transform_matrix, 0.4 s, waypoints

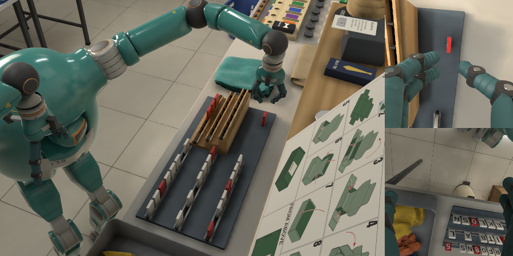R 304 -109 250, -1 1 -100, -59 81 1, 126, tips 0 -75 146, 12 74 147, -12 74 147. L 491 552 145, -7 16 -99, 92 39 0, 21, tips 0 20 146, 12 -19 147, -12 -18 147. Camera 992 -318 963, -50 51 -70, 72 70 0
right matrix: -0.810 -0.587 -0.009 0.304 -0.587 0.810 0.005 -0.109 0.004 0.009 -1.000 0.250; gripper: 0.126; thumb: 0.000 -0.075 0.146; index: 0.012 0.074 0.147; middle: -0.012 0.074 0.147
left matrix: -0.385 0.921 -0.065 0.491 0.907 0.390 0.157 0.552 0.170 0.001 -0.985 0.145; gripper: 0.021; thumb: 0.000 0.020 0.146; index: 0.012 -0.019 0.147; middle: -0.012 -0.018 0.147

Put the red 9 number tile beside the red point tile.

right matrix: -0.811 -0.586 -0.003 0.304 -0.586 0.811 -0.003 -0.109 0.005 0.000 -1.000 0.250
left matrix: -0.382 0.924 0.000 0.482 0.924 0.382 0.009 0.568 0.008 0.003 -1.000 0.106; middle: -0.012 -0.019 0.147
